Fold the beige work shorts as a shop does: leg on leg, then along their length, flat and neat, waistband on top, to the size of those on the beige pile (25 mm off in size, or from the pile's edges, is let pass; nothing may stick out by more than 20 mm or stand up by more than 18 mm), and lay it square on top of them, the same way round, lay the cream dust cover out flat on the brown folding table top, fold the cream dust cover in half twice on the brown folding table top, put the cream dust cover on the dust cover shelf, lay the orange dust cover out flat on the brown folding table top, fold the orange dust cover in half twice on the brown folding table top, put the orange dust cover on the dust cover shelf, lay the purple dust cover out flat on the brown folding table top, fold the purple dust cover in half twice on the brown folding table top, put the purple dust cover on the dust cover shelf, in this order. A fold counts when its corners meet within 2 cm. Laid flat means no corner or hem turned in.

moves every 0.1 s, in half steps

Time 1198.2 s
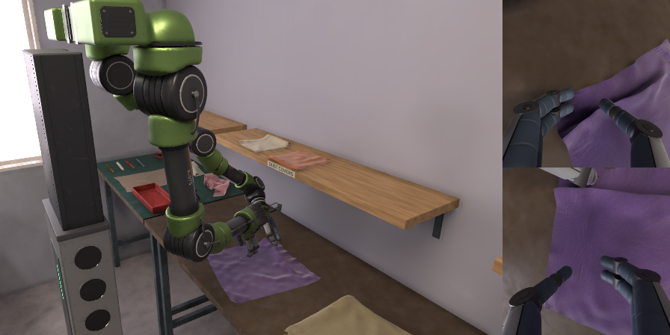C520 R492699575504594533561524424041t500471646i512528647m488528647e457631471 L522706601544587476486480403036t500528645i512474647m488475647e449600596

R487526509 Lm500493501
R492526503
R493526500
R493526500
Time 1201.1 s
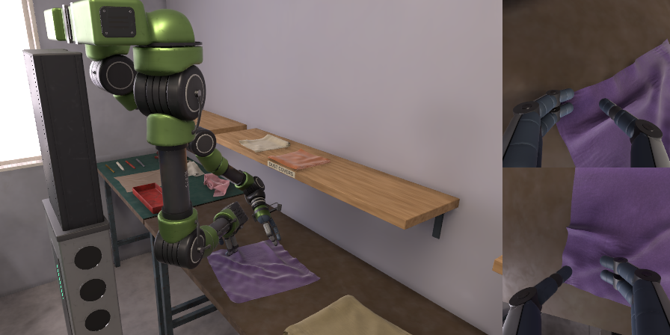C520 R472698576501594534559527424041t500471646i512528647m488528647e453631463 L522706600544587476486480403036t500528645i512474647m488474647e449600596

R396510554506504508500 Lm500493502
R422514539505502506500
R452520522
R477524512
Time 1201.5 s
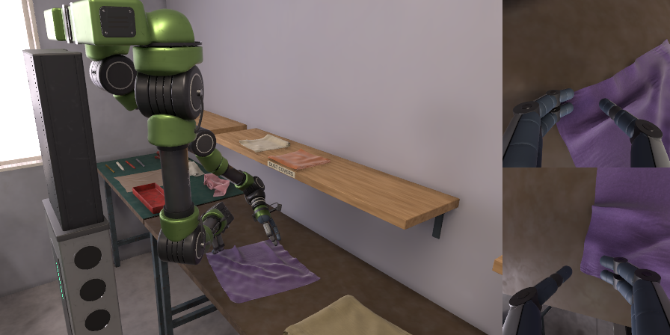C520 R460700582499593536557530424041t500471646i512528647m488528647e453631466 L522706600544587476486480403036t500528645i512474647m488474647e449600596

R488526504501500502500
R492526503
R493526500
R490518500
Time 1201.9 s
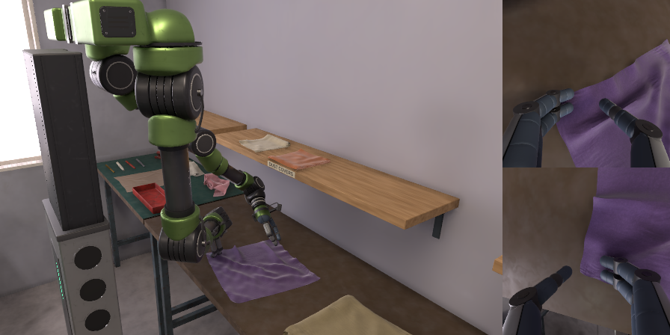C520 R459704582498593537557531424041t500471646i512528647m488528647e454631468 L522706600544587476486480403036t500528645i512474647m488474647e449600596

R486510495
R484504495
R483502490
R483500490
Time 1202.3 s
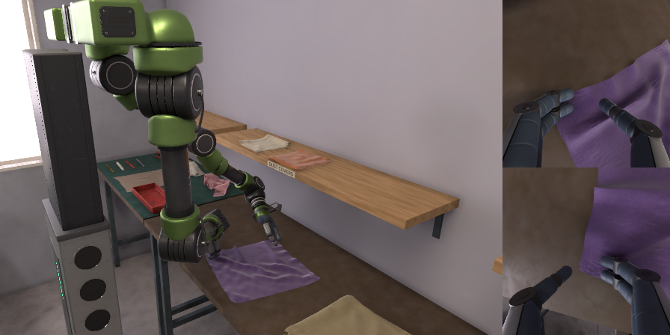C520 R456705582498593537557531424041t500471646i512528647m488528647e454631467 L522706600544587476486480403036t500528645i512474647m488474647e449600596

R483500490
R483500490
R483500490
R483500490
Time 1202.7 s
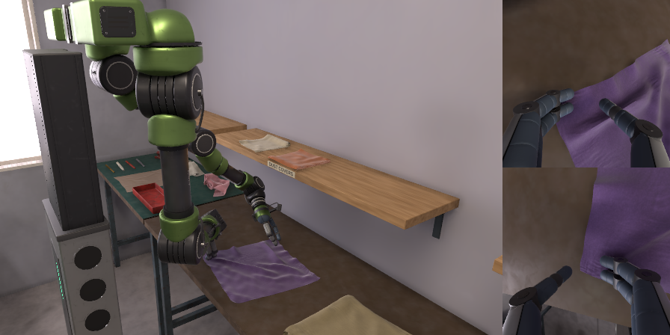C520 R454705580498593537557531424040t500471646i512528647m488528647e453631466 L522706600544587476486480403036t500528645i512474647m488474647e449600596

R483496490
R489480491
R493462490
R497446490
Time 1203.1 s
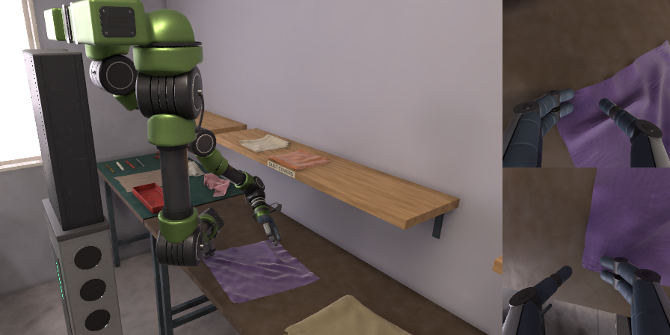C520 R452702579498593537557531424041t500471646i512528647m488528647e453631463 L522706600544587476486480403036t500528645i512474647m488474647e449600596

R499444488
R500456493
hold
hold
